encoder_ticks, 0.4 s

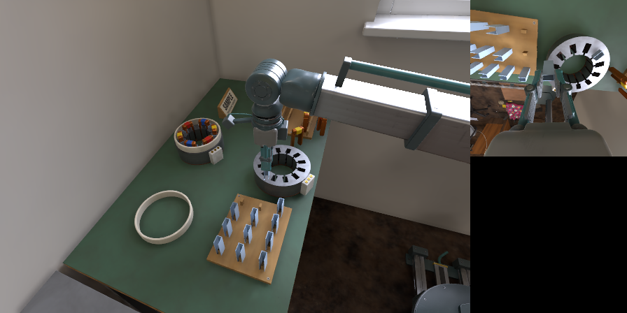R joints 0 97 149 149 0 -97 -10, 801 -5 138, 0 0 -100, 17 -99 0, 20. Torso joints 581. Base. Camera 664 434 620, 33 -63 -70, -92 -38 -9
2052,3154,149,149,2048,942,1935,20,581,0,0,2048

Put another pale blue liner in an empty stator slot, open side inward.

2151,3155,156,156,2050,939,1672,15,581,0,0,2048
